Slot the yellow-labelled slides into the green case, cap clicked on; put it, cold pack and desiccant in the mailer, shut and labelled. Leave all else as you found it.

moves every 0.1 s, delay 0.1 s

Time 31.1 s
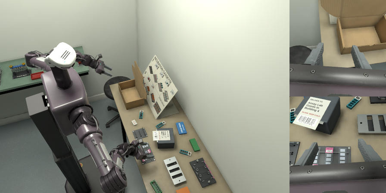C548 R504822427569565533542500409088e465731339 L432799581576564510513500401061e312736544

R490503548500503500500
R489506547500503500500
R488506547500503500500
R489507547500503500500
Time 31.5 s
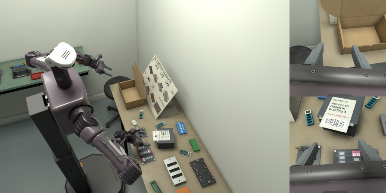C548 R500824448570565529538500408088e479749357 L432799581576564510513500401061e312736543

R490507545501503500500
R490506541
R492504530500501500500e509509549
R495502519500501500500e509498538
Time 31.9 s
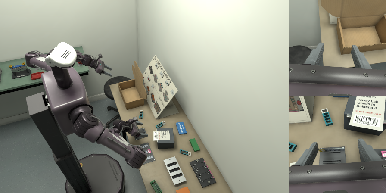C548 R496827467571565527535501406088e485764382 L432799581576564510513500401061e312736543

R498500509e504497519
R498499501500500500500e501500505
R499499498500500500500
hold
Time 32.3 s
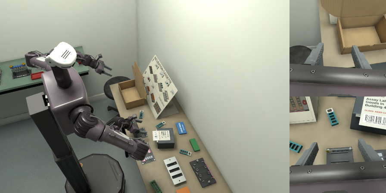C548 R495827471572565526534500406088e488764392 L432799581576564510513500401061e312736543

hold
hold
hold
R499499498
